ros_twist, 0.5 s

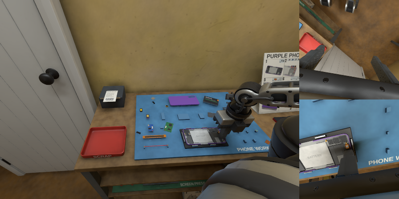R 191 -467 40, 0 0 -100, -52 -85 0, 0. L 300 151 305, 0 0 -100, 0 100 0, 110. Base. Head -35 39. Camera 110 -48 478, 63 -44 -64, -57 -82 0

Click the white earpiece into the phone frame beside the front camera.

right_twist: {linear: {x: 0.001, y: 0.000, z: 0.016}, angular: {x: 0.00, y: 0.00, z: 0.00}}
right_gripper: {position: 0.000}
left_twist: {linear: {x: 0.000, y: 0.000, z: 0.000}, angular: {x: 0.00, y: 0.00, z: 0.00}}
left_gripper: {position: 0.110}
cmd_vel: {linear: {x: 0.000, y: 0.000}, angular: {z: 0.000}}
head: {pan: 0.00, tilt: 0.00}
